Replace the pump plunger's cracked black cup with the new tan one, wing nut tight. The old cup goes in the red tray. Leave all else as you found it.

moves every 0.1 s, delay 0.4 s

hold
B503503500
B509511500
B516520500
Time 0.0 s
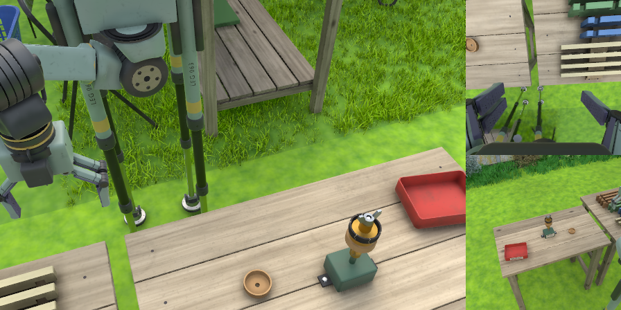C546 R432637356500600500404500473120e375611416

B519524500
B517522500
B510513500
hold
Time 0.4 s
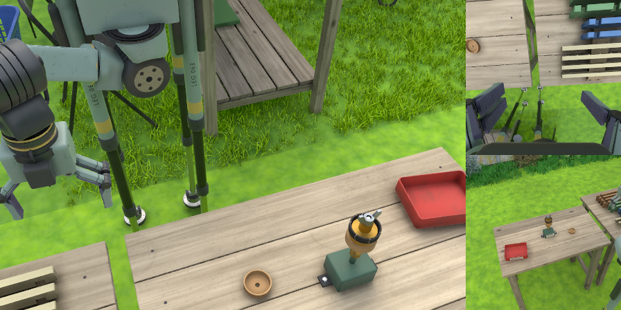C546 R434636354501600500404500473120e377611415

hold
hold
hold
hold
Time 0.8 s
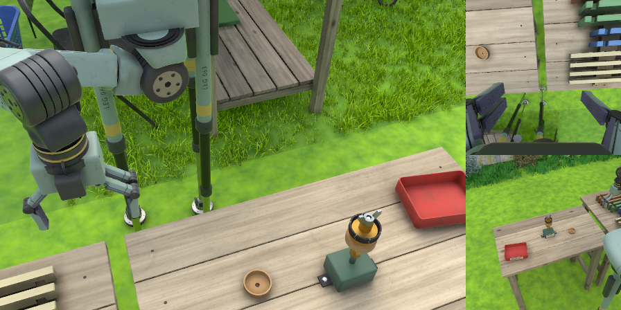C546 R444637350500600500404500473120e387611411

hold
R508500501500500500460
R519500502500501500460
R534500503500504500460
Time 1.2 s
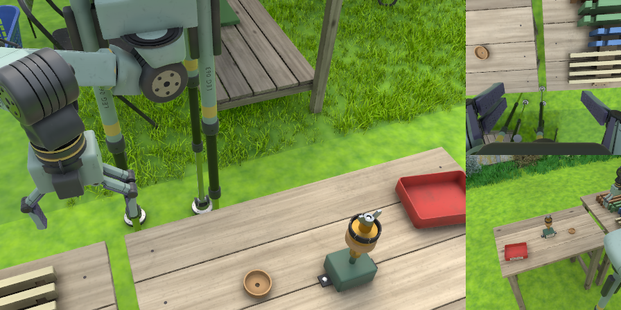C546 R443637351500600500404500473120e386611411

R546501503500508500460
R558501505500515500460
R565500506500521500460
R568500506500528500460e538484474
R569500506500532499466e542493468
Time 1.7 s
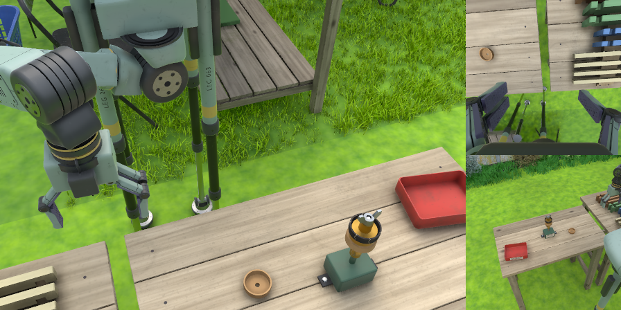C546 R448637351500600500404500474114e389609409

R569501505500535499500e544500466
R569501506499537499500e549500468
R568502506499538500500e551502471
R568502506500538499500e555501475
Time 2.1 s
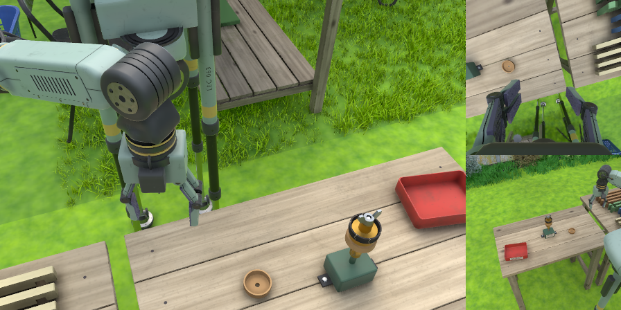C546 R472637353499600500400499497079e403602399

R568503505500537499500e557504477
R567503505499534499500e558500485
R568503505499530499500e562505486
R566503505499524499500e561507491
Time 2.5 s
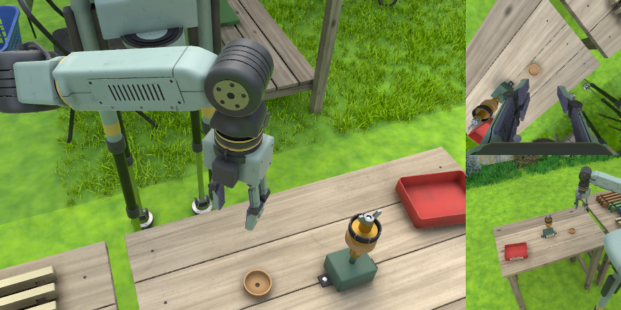C546 R504637356499600500414500551050e423602387

R559504505500517499500
R551504504500511499500
R538503503499506499500
R524502501499503499500
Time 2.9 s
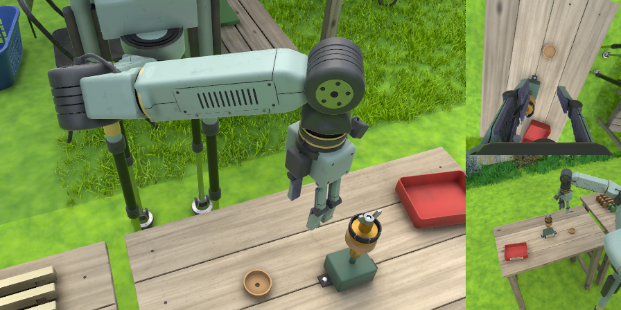C546 R532638359500600500447500585050e448603379

R511501499
R504500499
hold
hold
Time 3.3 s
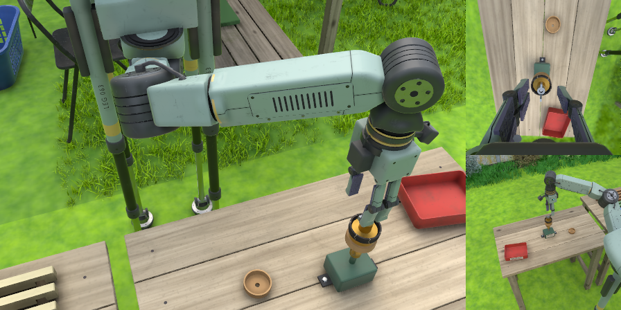C546 R553640361500600500463500593050e468604379

R501511501500501500500
R502521503500502500477
R501526502
R500523501500500500460
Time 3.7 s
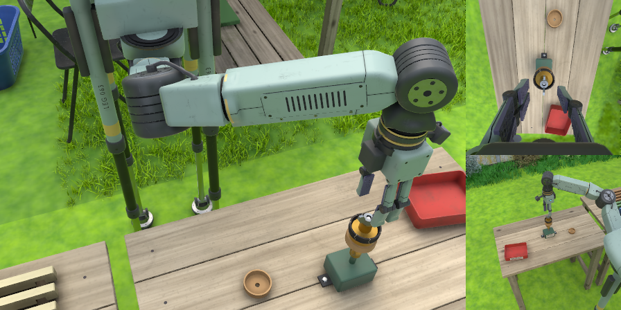C546 R556640361500600500464500593050e471604380

R500514500500500500500
R500506500
hold
hold
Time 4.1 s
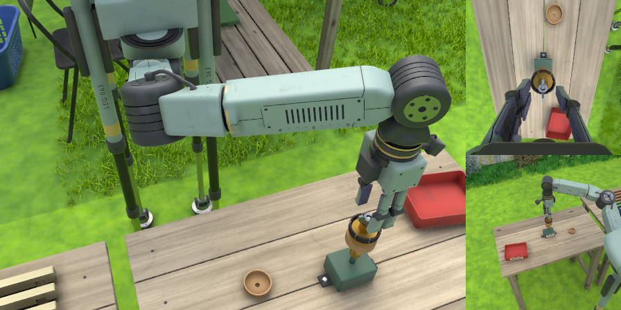C546 R556648362500600500466500594041e470607378

R500500500
hold
R500500500500498500500
R500500500500489500500
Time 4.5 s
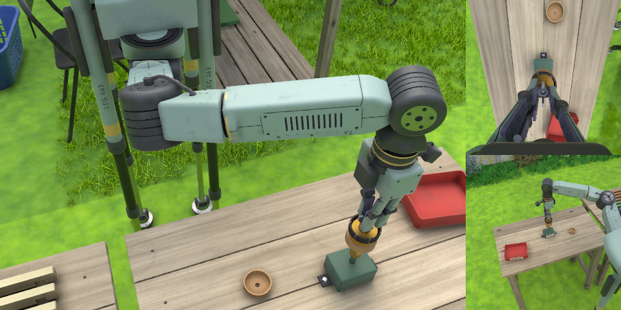C546 R556651362500600500466500594016e469608377

R500500500500477500500
R500500500500466500500
R500500500500458500500
R500500500500455500500
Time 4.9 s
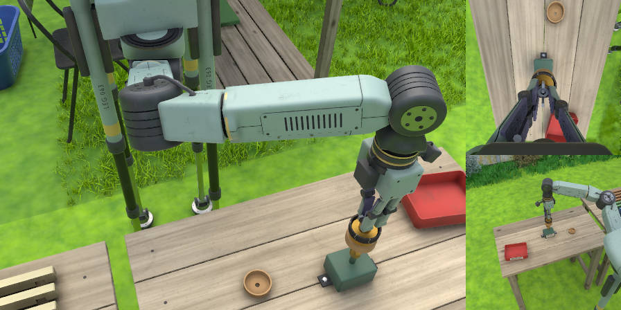C546 R556651362500600500464500593016e469609377

R500500500500455500500
R500500500500461500500
R500500500500469500510
R500500500500482500500
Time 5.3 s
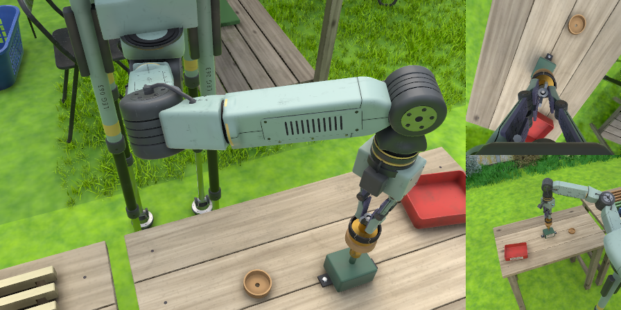C546 R556650362500600500424500565016e470611376

hold
R500500500500499500500
R500499500
R500494500
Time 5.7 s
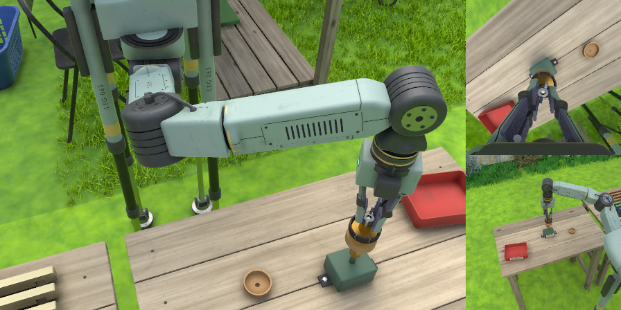C546 R556650362500600500403500523016e470614375

R501487500501501500500
R502481501504505499500
R504479501507512498474
R506485500512521496500
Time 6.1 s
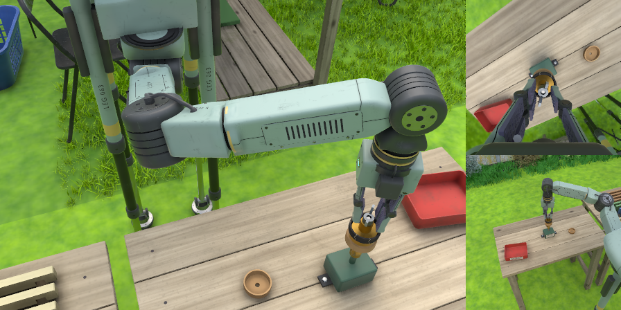C546 R556650362500600500401500517026e470614375

R509492500517529493500
R509497500521536488500
R509498499522541483500
R508498500521544478500
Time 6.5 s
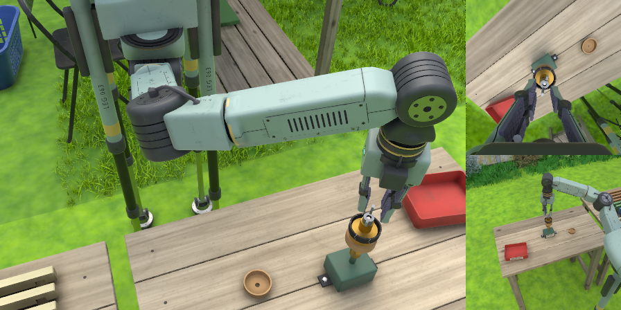C546 R557643362503600507404500528022e472612376

R506498500518544476500
R504500501514540476500
R503505502509533479500
R502511505505520486500
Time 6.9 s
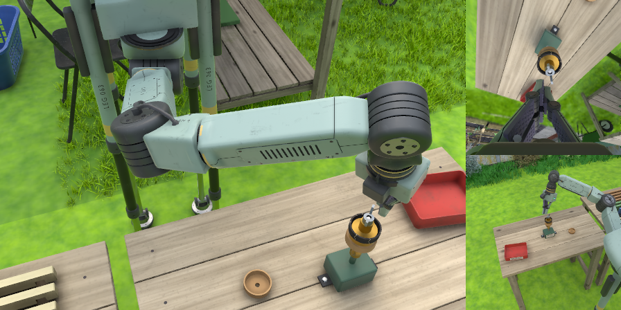C546 R561641362529592527431501572000e466618373

R499516508
R494512515500501498500
R486506521
R476500516
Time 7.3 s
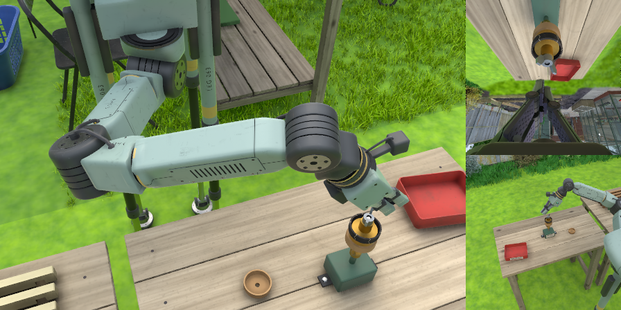C546 R563642362567573516477500597000e441628371

R470500503
R474501485
R484501474
R501500470500500501500
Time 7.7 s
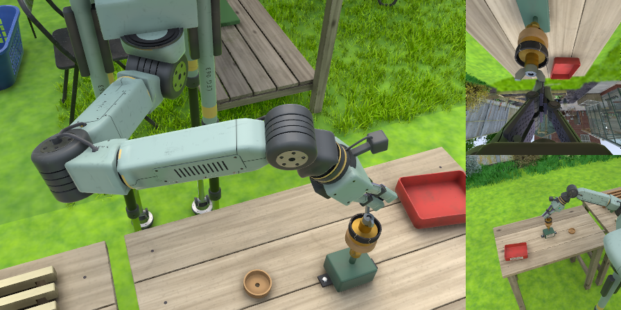C546 R559646369570570514480500598000e433631372

R515500473
R526500485
R531501500
R526501517
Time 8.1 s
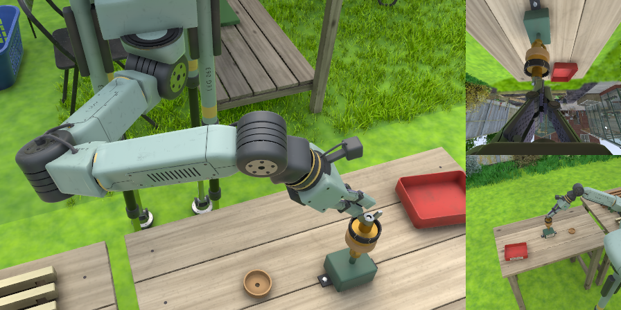C546 R551646364570570514480500598000e425634374

R515502527
R497500530
R483499526
R473500513
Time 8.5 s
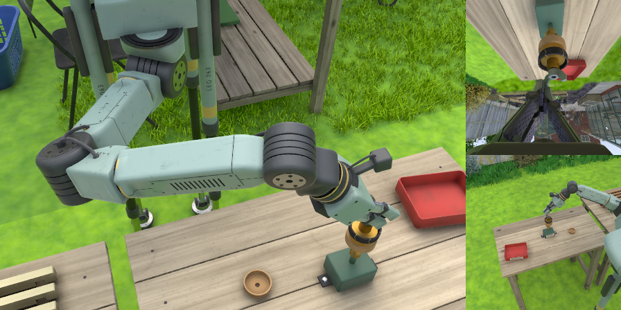C546 R561645359569571514480500598000e435632371

R470500497
R476501481
R488501472
R505500470
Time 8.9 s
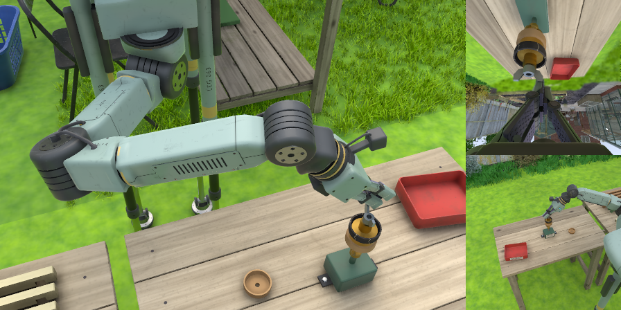C546 R560645368569571514480501598000e432631372

R519500476
R528500490
R531501505
R523501520
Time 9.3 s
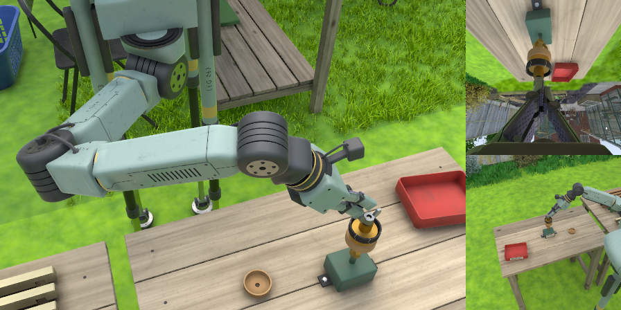C546 R551645362570570514480500598000e426634373

R511502529
R493500530
R479499523
R471500508
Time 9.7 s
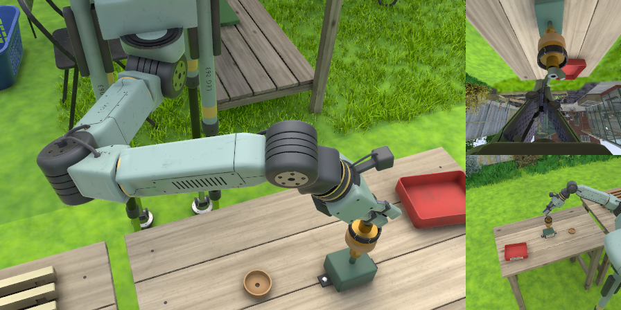C546 R561645359569571514480500598000e435632371

R471500492
R480501478
R493500471
R510500472
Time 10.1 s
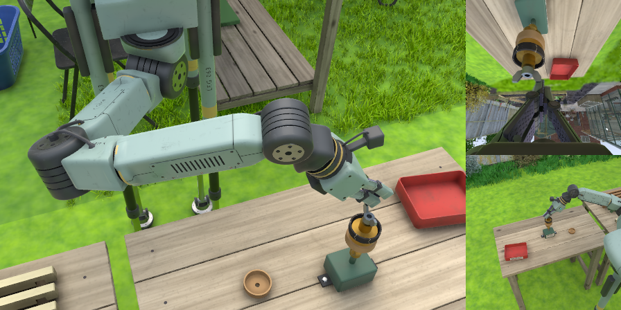C546 R558645369570571513480501598000e432630372

R522500478
R529501494
R529502509
R520502523
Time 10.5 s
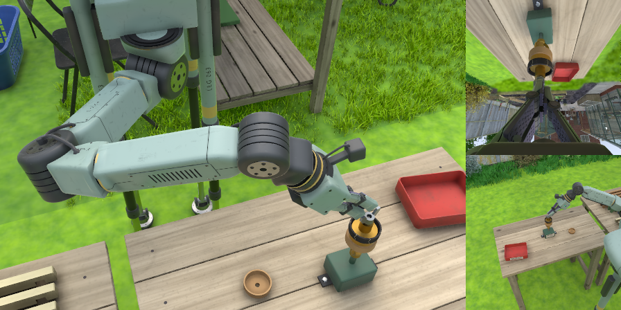C546 R552645361570570514480500598000e426634373

R507502530
R489499529
R476499520
R470500503
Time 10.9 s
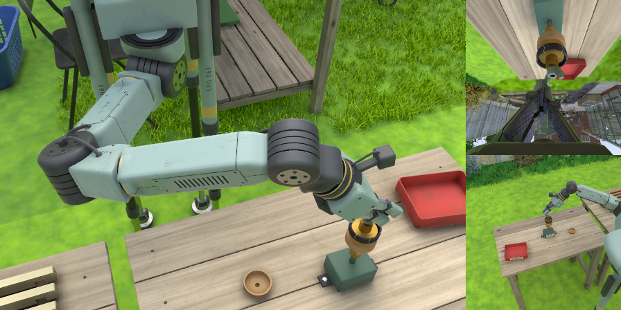C546 R560645359569571514480500598000e436632371

R472501488
R482501475
R497500470
R514500473
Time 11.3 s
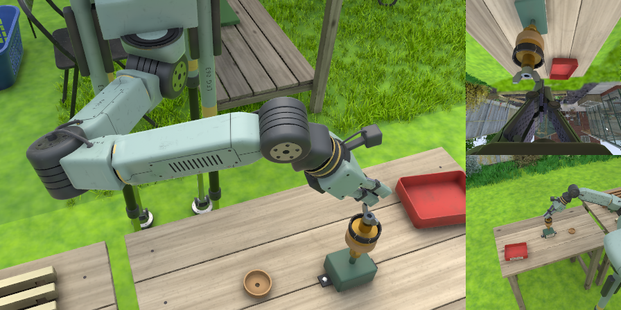C546 R557645369570570513480501598000e431631372

R525500483
R529501499
R526500512
R517492513
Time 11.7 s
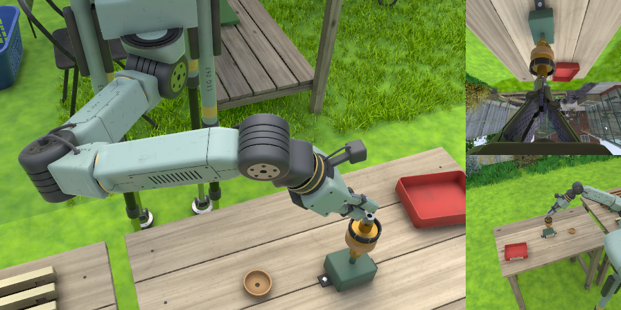C546 R551645361570570514480500598000e427634373

R507484507500500501538
R498483503498502508500
R495490502497505516500
R494498503496507525500
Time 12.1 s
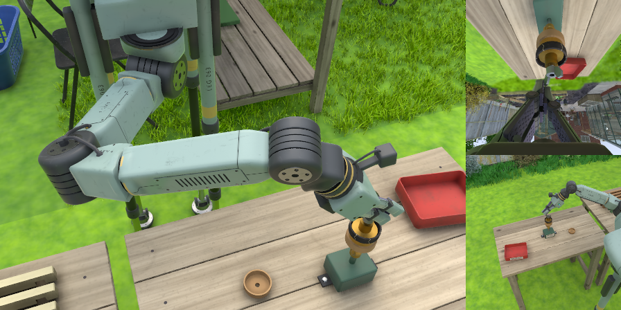C546 R561644359569571514480500598000e436632371

R492502502496508531500e544459509
R491505501497508534500e555477505
R491507500497509534500e557483507
R492507500498508530500
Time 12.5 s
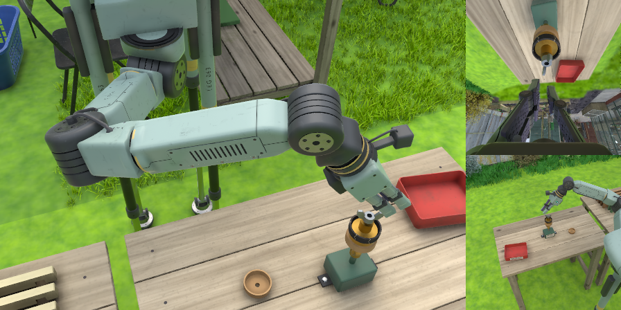C546 R561639361558581509484500599018e441622372

R492506501499506524500
R495503501500503513500
R498502500
R500501499499500501500
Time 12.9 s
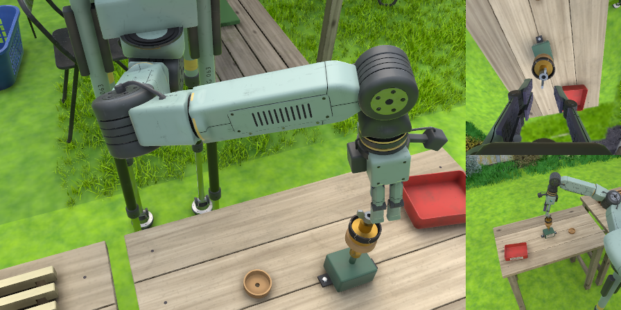C546 R558641362517599501496500600038e460610375

R500501500
R500501501500501500500
R500507500500506500500
R500514500500510500489
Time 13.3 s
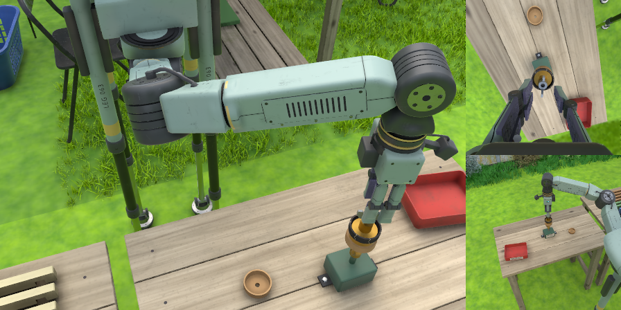C546 R556642362501600501500499600038e471606378

R500516500
R500514500500503500471
R500509499
hold
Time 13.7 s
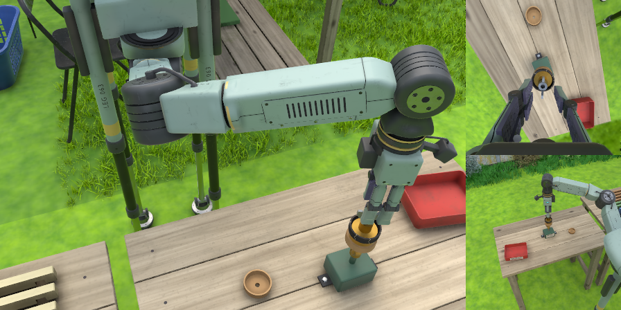C546 R556643362500600500503500600038e471606378

R500502500
R500502500500498500500
R500502500500487500500
R500502500500473500500
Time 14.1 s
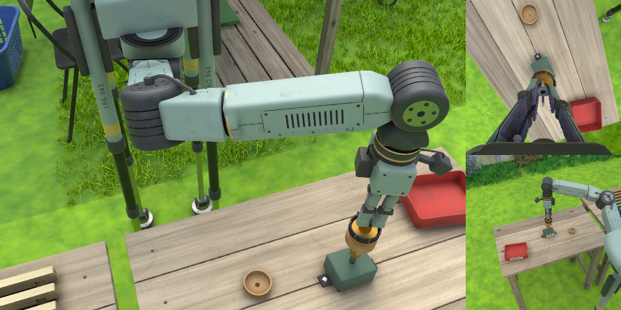C546 R556649362500600500510500600017e470608377

R500502500500458500500
R500502500500449500500
R500502500500445500500
R500502500500443501500
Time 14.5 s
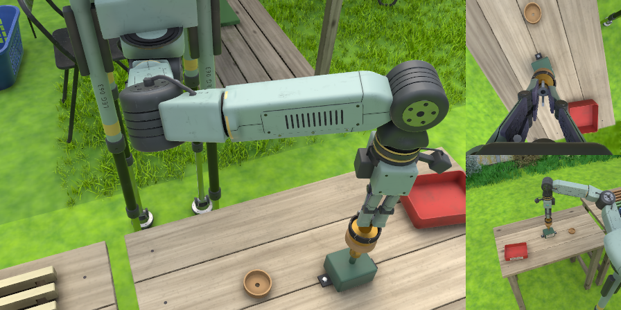C546 R556649362500600500499500600016e470609377

R500502500500444501500
R500501500500446500500
R500501500500453500500
R500500500500462501500
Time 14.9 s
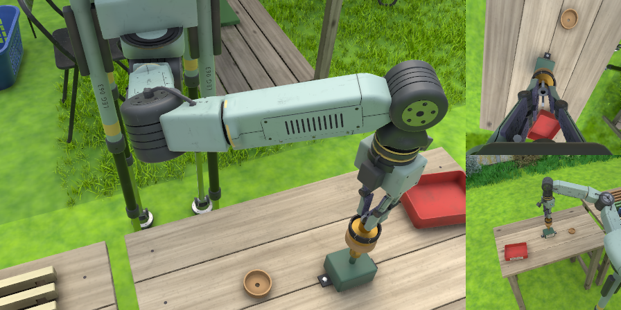C546 R556649362501600500434501576016e470612375

R500494500500477501500
R499487501
R489481507500498500500
R477480514500497500500
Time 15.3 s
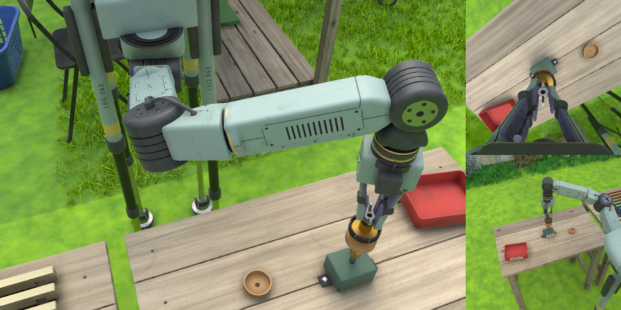C546 R556649362501600500401501515016e471616374

R462488523500488500500
R452499529501478500500e448495499
R451518529501467500500e445504498
R459535525501461501500e451510499
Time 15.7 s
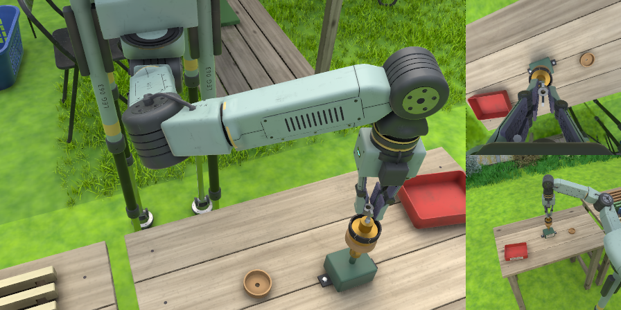C546 R554643364500600499400500501016e471614375

R472552517501459501500e466523495
R484561510501463501500e476524495
R492565505501472501500e484523495
R496565502501482501500e490524495
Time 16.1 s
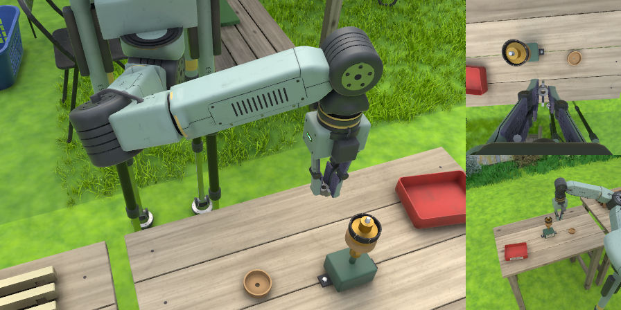C546 R535646374501600499406501467016e452613374

R499560501500491500500e495525495
R500554500e496526495
R500542500
R500532501
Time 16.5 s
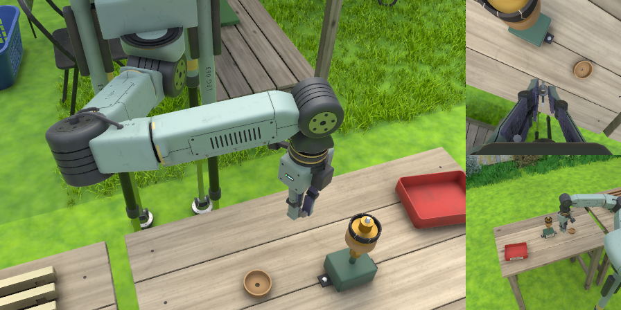C546 R529671378500600500431500428016e441622372

R500521500
R500514500
R500506500
hold
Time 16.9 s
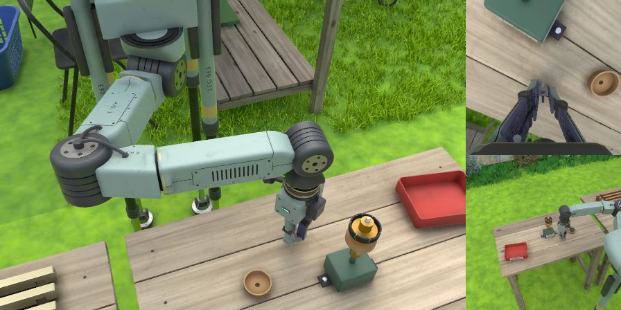C546 R529691378500600500434500425016e439632370

hold
R500500500
hold
hold
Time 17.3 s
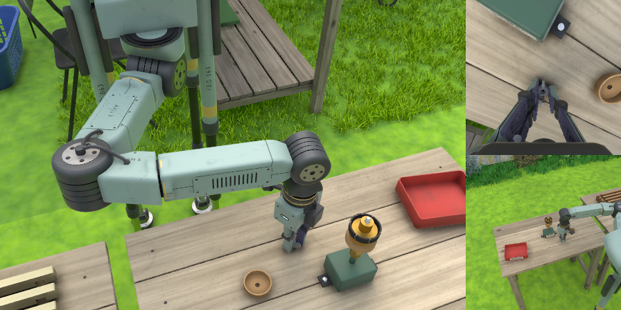C546 R529695378500600499434500425016e439635370

hold
R500501500500500500510
R500501500500500500508
R500500500
hold
R500497500
R500491500
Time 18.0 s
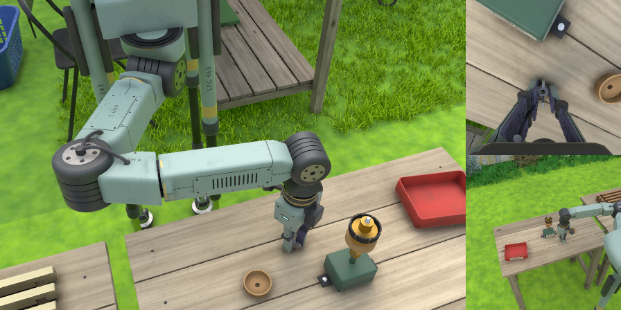C546 R529695378500600500434500425020e439635370

R500480500500500500520
R500466500
R500454500
R500443500
